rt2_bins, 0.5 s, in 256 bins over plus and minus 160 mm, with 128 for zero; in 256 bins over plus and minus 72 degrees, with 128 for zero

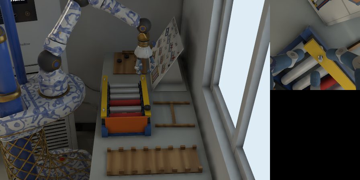R 501 -143 143, 0 0 -100, -12 -99 0, 42, tips 0 -29 147, 25 15 146, -24 15 146. Base. Camera -302 -1437 1071, 41 71 -57, 87 -50 0

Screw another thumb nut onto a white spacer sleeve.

0 169 210 110 127 128 176 181 128 128 128 128 128 128 128 128 128 128 128 128
